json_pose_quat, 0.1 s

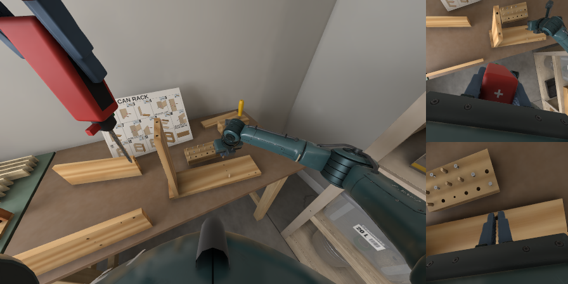R 569 -51 86, 36 11 -93, 29 -96 0, 6. L 296 166 520, 28 -4 -96, -8 -100 2, 42. Base. Head 0 42. Camera 113 0 569, 74 0 -67, 0 -100 0
{"right": {"position": [0.569, -0.051, 0.086], "rotation": [0.028, -0.971, -0.144, -0.190], "gripper": 0.006}, "left": {"position": [0.296, 0.166, 0.520], "rotation": [0.016, 0.989, -0.037, 0.142], "gripper": 0.042}, "base": [0.000, 0.000, 0.000], "head": [-0.001, 0.735]}

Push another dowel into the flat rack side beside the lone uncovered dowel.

{"right": {"position": [0.555, -0.056, 0.068], "rotation": [0.028, -0.971, -0.144, -0.189], "gripper": 0.000}, "left": {"position": [0.296, 0.166, 0.521], "gripper": 0.032}}
